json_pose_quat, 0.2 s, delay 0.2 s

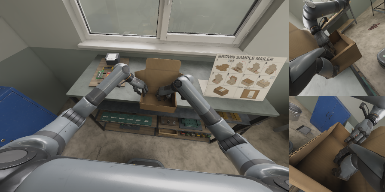R 548 -85 879, 10 -1 -99, 7 100 -1, 18, tips 16 30 123, 25 62 123, 6 67 124, -14 67 121. L 558 76 907, 1 -7 -100, 6 100 -7, 3, tips 20 -53 117, 26 -73 126, 6 -73 125, -15 -73 123. Base. Head 5 52. Camera 118 9 1445, 62 5 -78, 9 -100 0
{"right": {"position": [0.548, -0.085, 0.879], "rotation": [0.051, 0.033, 0.998, -0.004], "gripper": 0.018, "thumb": [0.016, 0.030, 0.123], "index": [0.025, 0.062, 0.123], "middle": [0.006, 0.067, 0.124], "ring": [-0.014, 0.067, 0.121]}, "left": {"position": [0.558, 0.076, 0.907], "rotation": [0.006, 0.030, 0.999, -0.035], "gripper": 0.003, "thumb": [0.020, -0.053, 0.117], "index": [0.026, -0.073, 0.126], "middle": [0.006, -0.073, 0.125], "ring": [-0.015, -0.073, 0.123]}, "base": [0.000, 0.000, 0.000], "head": [0.089, 0.907]}

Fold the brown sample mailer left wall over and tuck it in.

{"right": {"position": [0.548, -0.089, 0.864], "rotation": [0.044, 0.033, 0.998, -0.005], "gripper": 0.023, "thumb": [0.017, 0.027, 0.124], "index": [0.025, 0.066, 0.125]}, "left": {"position": [0.559, 0.073, 0.884], "rotation": [0.000, 0.026, 1.000, -0.002], "gripper": 0.000, "thumb": [0.023, -0.075, 0.103], "index": [0.025, -0.065, 0.125], "middle": [0.006, -0.069, 0.124], "ring": [-0.014, -0.064, 0.121]}}
